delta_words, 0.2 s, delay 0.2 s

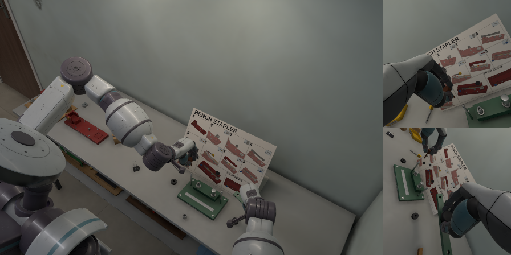R 243 1061 640, 26 95 14, -12 -11 99, 28, tips 22 34 153, 35 82 154, 9 82 154. L 9 1070 876, 22 95 22, -47 30 -83, 10, tips 22 -42 152, 34 -71 154, 9 -75 154. Base. Camera 1250, 1 71 71, 100 -1 0

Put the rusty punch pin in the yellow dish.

R up 1 away 1 tipaway 0 close 15t504531489i497484495m499486495 L left 69 down 4 away 91 tipnear 4 ccw 12 tipright 9 close 10t501492498i499504499m500505498 B500500500
